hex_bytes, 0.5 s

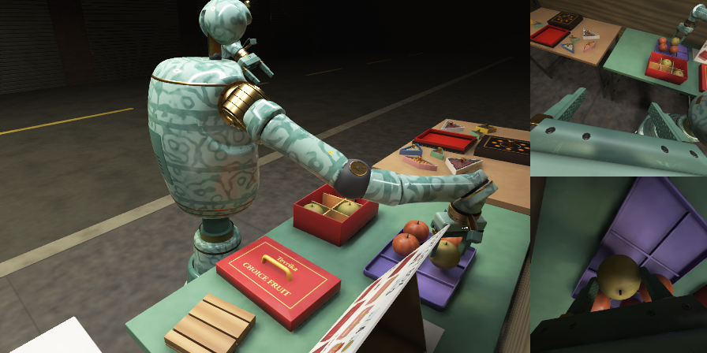R 479 561 741, -2 98 18, -100 0 -7, 73. L -8 219 1538, 71 63 -32, -50 13 -85, 110. Base. Camera 637, -1 41 91, 100 1 0

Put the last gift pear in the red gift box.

56E8D03C3800800800626800800800800800800000800800800
